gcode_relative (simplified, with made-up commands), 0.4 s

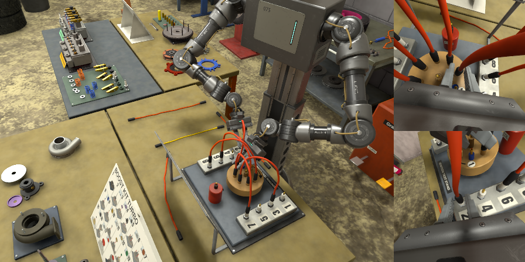R 372 79 914, 33 62 -71, 88 -47 0, 28. L 510 150 941, 66 -22 -72, -32 -95 -1, 24. Base. Camera 1221 587 1876, -53 -51 -68, -70 71 2

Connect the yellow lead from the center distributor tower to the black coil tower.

T1 G91 G1 X-7.4 Y-20.8 Z20.7 A-0.3 B-0.4 C0.2 S27.6
T2 G91 G1 X-20.7 Y7.4 Z11.4
